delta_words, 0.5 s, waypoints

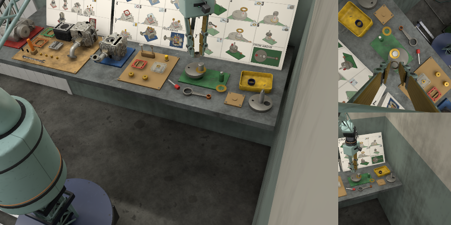R 59 787 1080, -1 99 -14, -95 -5 -29, 30. Camera 906, -5 73 68, 100 7 0

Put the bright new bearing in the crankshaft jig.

R right 12 down 3 near 36 tipaway 7 ccw 18 tipleft 1 close 10
